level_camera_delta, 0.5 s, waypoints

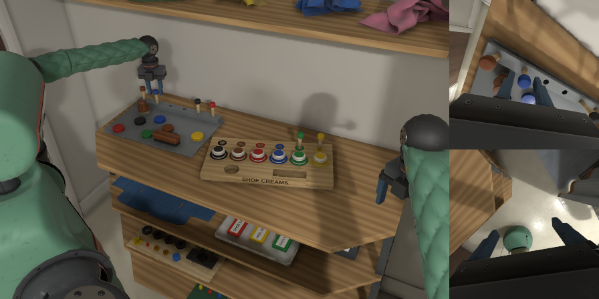R 355 693 647, 0 100 0, 55 0 -84, 110. L -344 889 1591, 0 100 0, 99 0 -17, 39. Camera 1773, -3 61 79, 100 5 0

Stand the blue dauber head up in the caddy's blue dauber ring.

R500500500 L500500501500500500481
